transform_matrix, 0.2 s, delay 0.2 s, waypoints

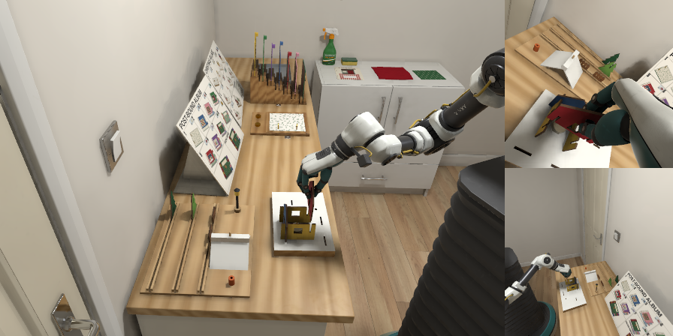R 370 -357 166, 5 -2 -100, 92 -38 6, 0, tips 15 41 125, 23 55 126, 7 54 125, -10 43 56, -22 41 51. Base. Camera 826 325 810, -31 -76 -57, -93 38 0
matrix: 0.381 0.923 0.051 0.370 0.925 -0.380 -0.025 -0.357 -0.003 0.056 -0.998 0.166; gripper: 0.000; thumb: 0.015 0.041 0.125; index: 0.023 0.055 0.126; middle: 0.007 0.054 0.125; ring: -0.010 0.043 0.056; little: -0.022 0.041 0.051
base: 0.000 0.000 0.000

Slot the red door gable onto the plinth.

matrix: 0.380 0.923 0.049 0.370 0.925 -0.380 -0.023 -0.357 -0.002 0.054 -0.999 0.151; thumb: 0.017 0.057 0.118; index: 0.022 0.047 0.123; middle: 0.005 0.046 0.122
